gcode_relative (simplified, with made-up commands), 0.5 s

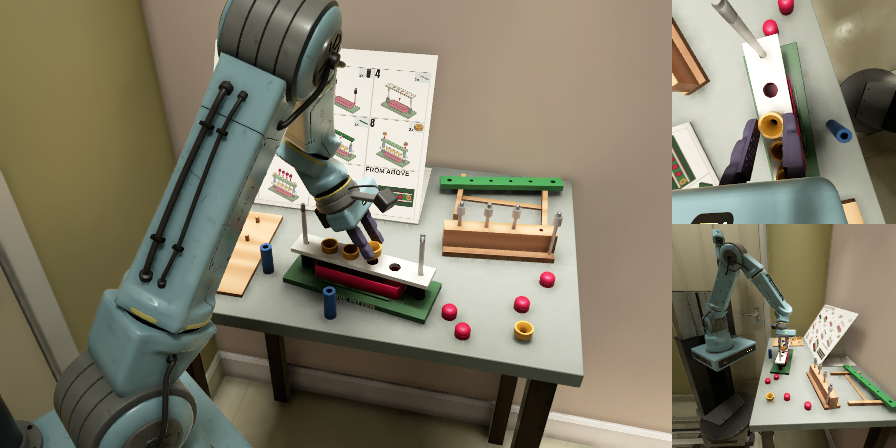R 490 87 97, 20 -45 -87, -92 -40 0, 27. Base. Camera -27 -457 736, 50 60 -62, 75 -66 -3

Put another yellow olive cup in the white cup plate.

G91 G1 X0.2 Y0.1 Z-11.7 A-0.5 B-0.1 C0.0 S24.1
